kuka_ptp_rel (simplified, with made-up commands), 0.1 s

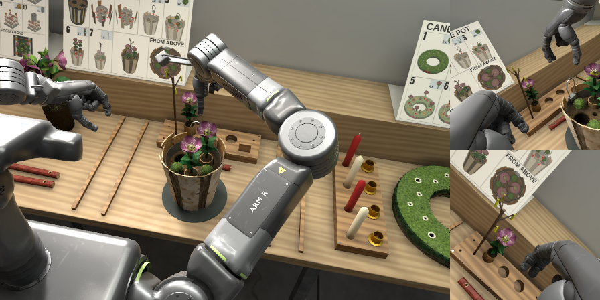R joints 122 32 -110 86 93 -64 46, 569 -128 1155, -6 2 -100, 99 16 -6, 66, tips 15 6 124, 24 87 125, 6 87 126, -10 40 66, -22 39 59. L joints 86 50 -56 125 75 -75 63, 419 87 1177, 4 -39 -92, -95 28 -16, 22, tips 15 -21 124, 15 -72 125, 6 -43 74, -10 -41 66, -21 -39 59. Torso joints 327. Base. Camera -194 -288 1796, 68 8 -73, 17 -98 6

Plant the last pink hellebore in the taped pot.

R: PTP_REL {A1 -2.44, A2 -3.33, A3 0.34, A4 -6.04, A5 0.56, A6 0.94, A7 -1.81}
R: GRIP(66.2)
L: PTP_REL {A1 0.03, A2 0.04, A3 0.04, A4 0.12, A5 0.02, A6 -0.04, A7 0.08}
L: GRIP(21.7)
